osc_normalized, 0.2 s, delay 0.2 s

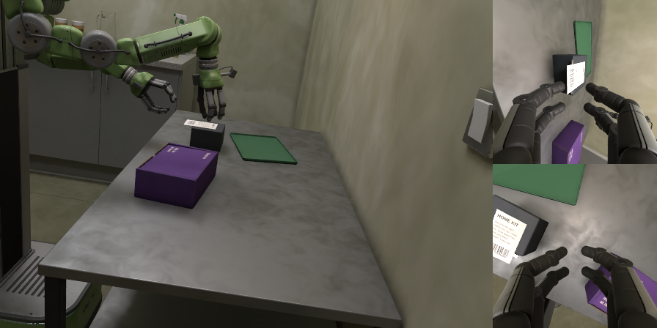R 598 -5 160, 18 9 -98, 49 -87 1, 20, tips 18 -19 146, 18 18 147, -18 18 146, -18 -18 146. L 424 168 132, 88 -1 -47, 47 0 88, 30, tips 18 23 146, 18 -23 147, -18 -23 147, -18 23 147. Base. Camera 714 -1364 496, 1 94 -34, 99 4 15

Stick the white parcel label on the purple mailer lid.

[0.000, 0.000, 0.000, 0.000, 0.000, 0.000, 0.67, 0.000, 0.000, 0.000, 0.000, 0.000, 0.000, 0.000, 0.000, 0.000, 0.000, 0.000, 0.000, 0.104, -0.005, -0.121, 0.000, 0.000, 0.000, 0.52, 0.000, 0.000, 0.000, 0.000, 0.000, 0.000, 0.000, 0.000, 0.000, 0.000, 0.000, 0.000, 0.000, 0.000, 0.000]
